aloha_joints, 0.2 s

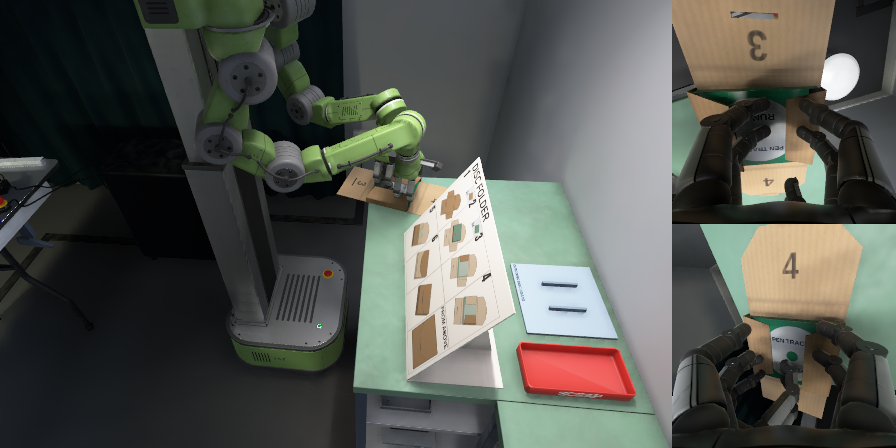R joints -17 -32 70 70 159 117 -93, 434 -10 876, 10 35 -93, -26 -89 -37, 72, tips 18 -44 147, 18 44 147, -18 43 146, -18 -44 147. L joints -31 -24 47 89 112 151 39, 369 48 849, 3 8 -100, 29 95 8, 31, tips 18 24 147, 18 -23 147, -18 -24 147, -18 24 147. Torso joints 718. Base. Camera 370 -1000 1677, -11 70 -70, 99 12 -4
[-0.540, -0.411, 0.828, 1.562, 1.960, 2.633, 0.686, 0.24, 0.018, 0.024, 0.147, 0.018, -0.023, 0.147, -0.018, -0.024, 0.147, -0.018, 0.024, 0.147, -0.292, -0.560, 1.216, 1.224, 2.770, 2.046, -1.621, 0.57, 0.018, -0.044, 0.147, 0.018, 0.044, 0.147, -0.018, 0.043, 0.146, -0.018, -0.044, 0.147, 0.718, 0.000, 0.000, 0.000]

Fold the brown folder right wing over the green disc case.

[-0.478, -0.414, 0.764, 1.645, 2.084, 2.580, 0.710, 0.31, 0.018, 0.024, 0.147, 0.018, -0.031, 0.149, -0.018, -0.026, 0.149, -0.018, 0.022, 0.147, -0.326, -0.528, 1.211, 1.181, 2.716, 2.056, -1.604, 0.57, 0.018, -0.044, 0.147, 0.018, 0.044, 0.147, -0.018, 0.039, 0.147, -0.018, -0.044, 0.146, 0.718, 0.000, 0.000, 0.000]
